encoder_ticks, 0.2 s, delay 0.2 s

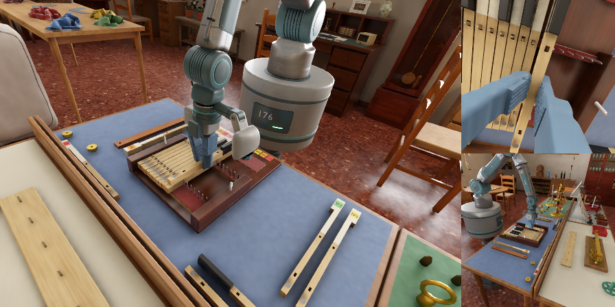R joints 12 42 119 5 19 2, 489 -92 796, 1 3 -100, 33 94 3, 11. Torso joints 183. Base. Camera 920 119 1196, -76 -25 -60, -39 92 10
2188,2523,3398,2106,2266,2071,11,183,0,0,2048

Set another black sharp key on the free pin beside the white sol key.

2186,2529,3394,2104,2267,2068,0,183,0,0,2048
